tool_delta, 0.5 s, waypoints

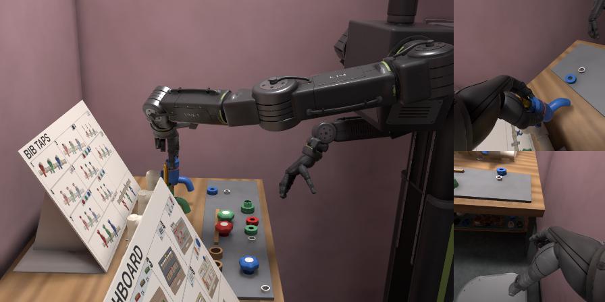R 231 595 1329, 8 84 -53, -88 31 36, 81, tips 13 -10 103, 18 89 104, 3 90 105, -11 90 102, -24 88 86. L -135 446 1182, 0 100 -1, 0 -1 -100, 28, tips 17 -18 104, 20 -59 105, 6 -58 105, -8 -34 48, -18 -34 44. Camera 570, 1 33 94, 100 -3 0

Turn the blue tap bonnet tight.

R501500500 L500500500500500451506t500503500i500497500m500497500r500500500l500499500
